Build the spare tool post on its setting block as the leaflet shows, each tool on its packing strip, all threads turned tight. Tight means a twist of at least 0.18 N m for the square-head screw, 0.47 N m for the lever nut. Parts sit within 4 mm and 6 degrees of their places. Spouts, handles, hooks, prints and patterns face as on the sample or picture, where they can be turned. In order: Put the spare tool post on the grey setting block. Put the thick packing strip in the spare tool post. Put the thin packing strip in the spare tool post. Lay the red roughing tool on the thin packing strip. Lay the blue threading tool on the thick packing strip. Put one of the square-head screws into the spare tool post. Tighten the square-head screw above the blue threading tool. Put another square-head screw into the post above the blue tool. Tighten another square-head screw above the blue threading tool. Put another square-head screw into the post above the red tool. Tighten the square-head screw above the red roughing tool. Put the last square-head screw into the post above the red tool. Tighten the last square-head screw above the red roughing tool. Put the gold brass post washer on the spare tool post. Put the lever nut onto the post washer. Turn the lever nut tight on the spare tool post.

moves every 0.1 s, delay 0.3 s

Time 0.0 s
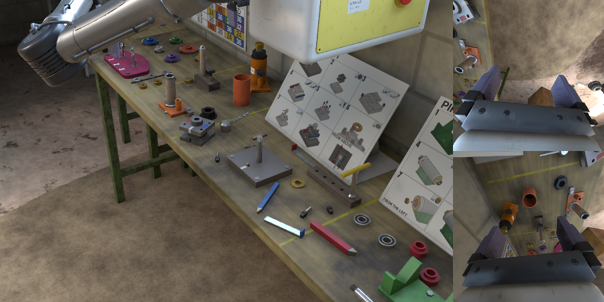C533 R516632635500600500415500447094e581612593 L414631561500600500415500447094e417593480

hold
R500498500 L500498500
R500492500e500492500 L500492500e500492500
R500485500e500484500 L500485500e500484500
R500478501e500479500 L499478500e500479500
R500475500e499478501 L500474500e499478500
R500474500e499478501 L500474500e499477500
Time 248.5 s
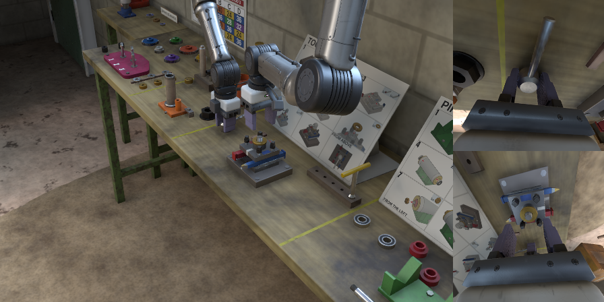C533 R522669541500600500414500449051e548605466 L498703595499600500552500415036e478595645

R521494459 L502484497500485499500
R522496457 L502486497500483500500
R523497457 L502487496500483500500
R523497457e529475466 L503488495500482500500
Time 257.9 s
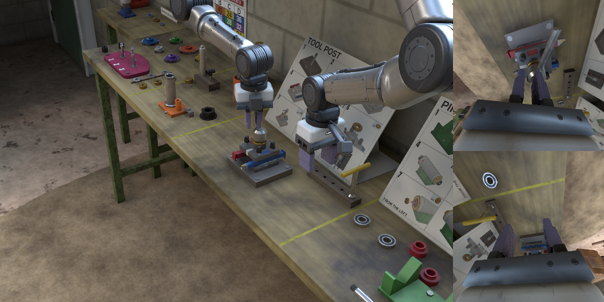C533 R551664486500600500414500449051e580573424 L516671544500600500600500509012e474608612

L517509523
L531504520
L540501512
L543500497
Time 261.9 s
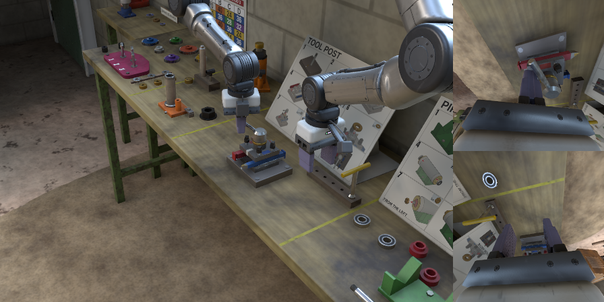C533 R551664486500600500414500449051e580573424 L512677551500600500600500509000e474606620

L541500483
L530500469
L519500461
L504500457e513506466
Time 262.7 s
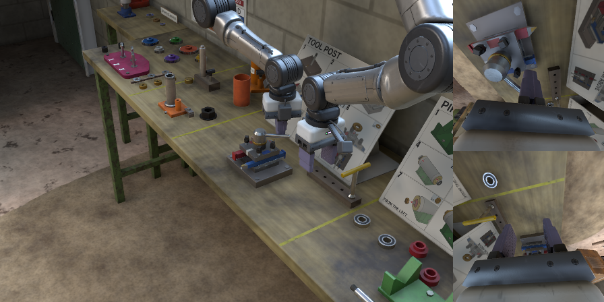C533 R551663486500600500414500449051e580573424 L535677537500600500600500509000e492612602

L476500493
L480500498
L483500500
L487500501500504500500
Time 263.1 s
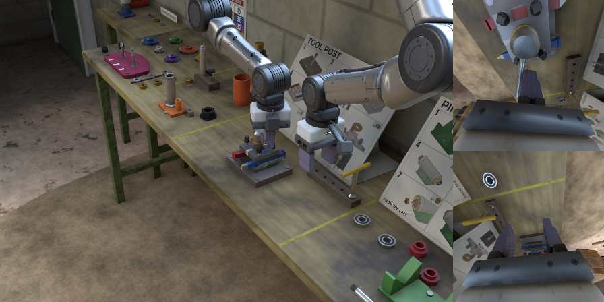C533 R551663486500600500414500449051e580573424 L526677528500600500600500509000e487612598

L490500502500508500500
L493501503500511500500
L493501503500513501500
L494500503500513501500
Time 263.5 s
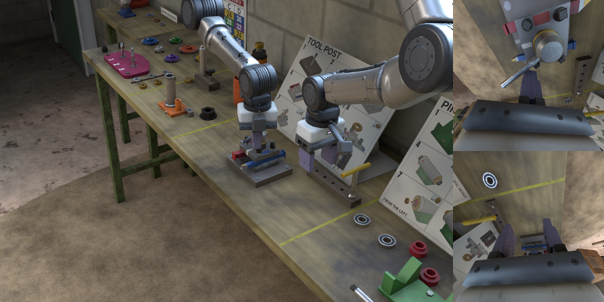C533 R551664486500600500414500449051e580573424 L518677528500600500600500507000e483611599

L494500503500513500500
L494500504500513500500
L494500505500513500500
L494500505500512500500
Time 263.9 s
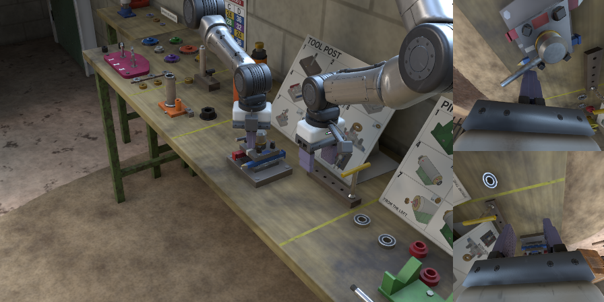C533 R551663486500600500414500449051e580573424 L515677529500600500599500489000e484611602

L495500505500509500500
L496500505501505501500
hold
hold
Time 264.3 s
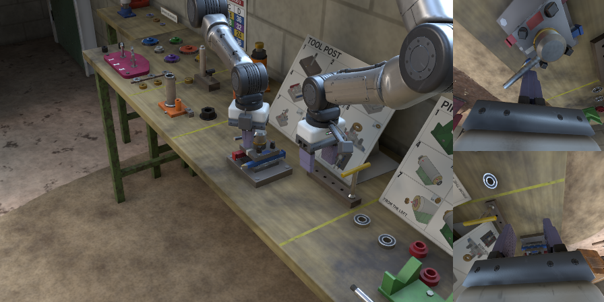C533 R551663486500600500414500449051e580573424 L514677530500600499596499471000e486611605

L499500503
L502499502
L505495500
L508490499501499500540
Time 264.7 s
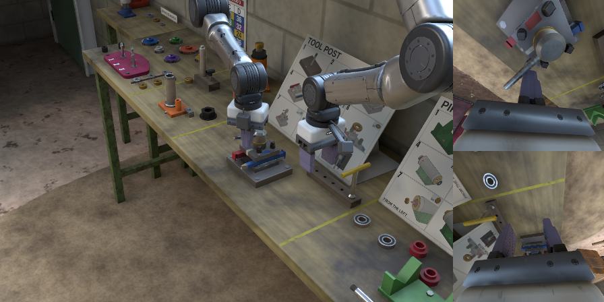C533 R551663486500600500414500449051e580573424 L513677530500600499594500466000e487611606

L508482498500499500540
L504475498500500500540
L497468503500500500540
L490464508500500500540e494498512
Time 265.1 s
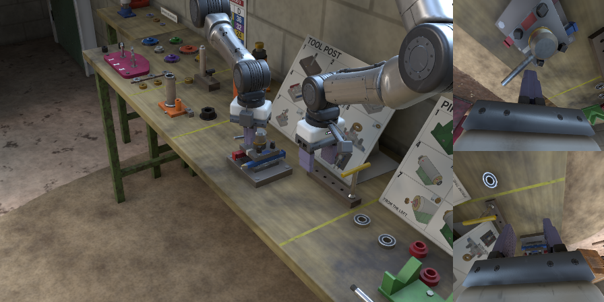C533 R551663486500600500414500449051e580573424 L516673529500600499594500467000e488611605

L484462513500500500540e491496516
L482463516501500500540
L481468515
L483473512
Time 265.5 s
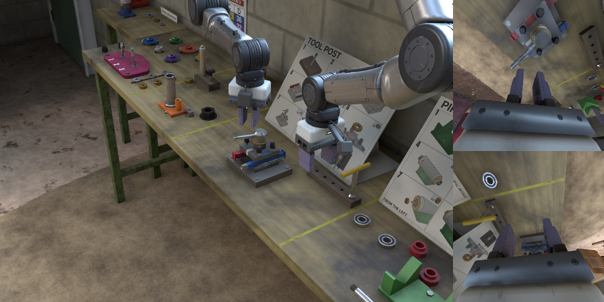C533 R551664486500600500414500449051e580573424 L513660531500600499594500466025e487611608

L488481509
L493488506
hold
hold
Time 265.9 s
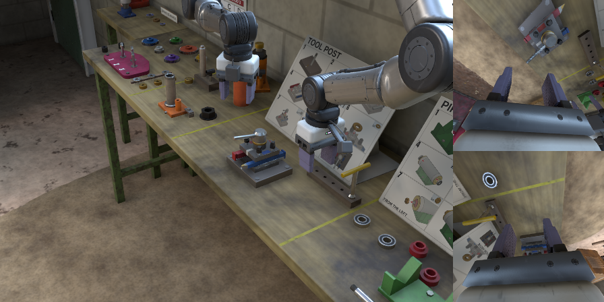C533 R551664486500600500414500449051e580573424 L505646538500600500594500466060e481609615

L500500500
hold
hold
hold
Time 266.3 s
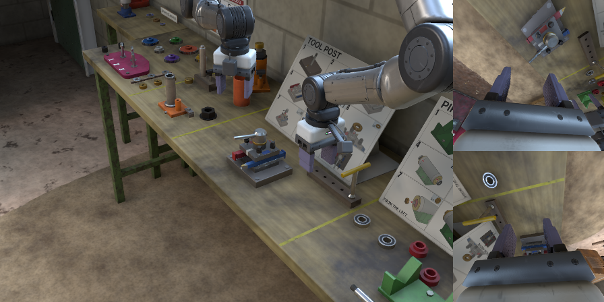C533 R551664486500600500414500449051e580573424 L505645538500600500594500466060e480608615

hold
hold
hold
hold
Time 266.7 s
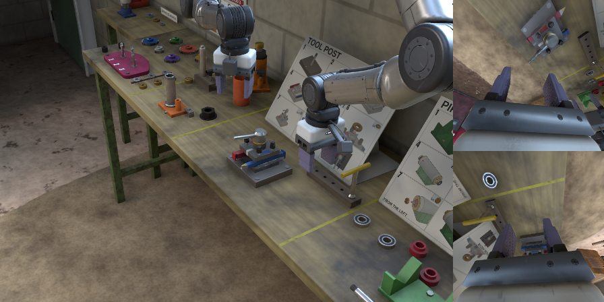C533 R551664486500600500414500449051e580573424 L505645538500600500594500466060e480608615

hold
hold
hold
hold
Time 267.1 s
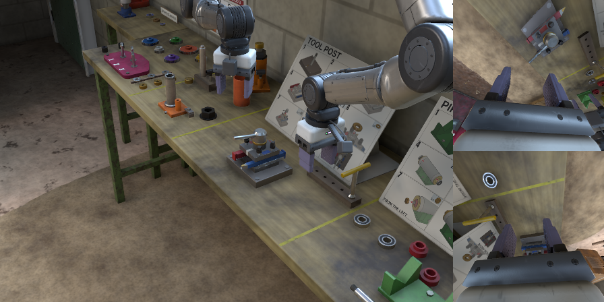C533 R551664486500600500414500449051e580573424 L505645538500600500594500466060e480608615

done
